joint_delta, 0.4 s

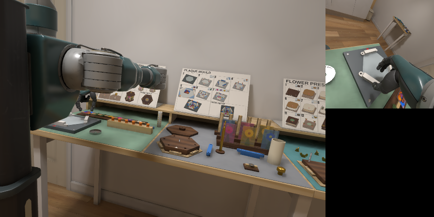R joints 87 21 -90 82 -61 66 121, 502 99 87, -1 2 -100, -39 92 2, 40, tips 15 19 125, 24 74 126, 7 74 126, -10 40 66, -21 39 59. Torso joints 658. Base. Camera -441 -377 334, 98 7 -20, 10 -99 10

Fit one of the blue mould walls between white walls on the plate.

R501501501501501501501499t500499500i500500500m500500500r500500500l500500500 B500499500
